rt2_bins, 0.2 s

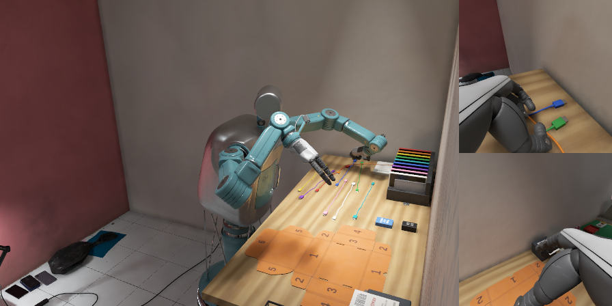R 505 -297 313, 51 35 -79, 57 -83 0, 96, tips 15 -12 123, 21 106 124, 4 106 125. L 467 580 41, 3 62 -79, 100 -5 0, 14, tips 17 -27 107, 17 -68 108, 6 -44 74. Base. Camera 807 -1431 804, -47 81 -34, 87 49 -5

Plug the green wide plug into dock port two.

0 128 128 128 128 128 128 0 128 128 128 128 128 128 128 128 128 128 132 125 128 128 132 216 128 128 128 128 128 128 128 128 128 128 128 128
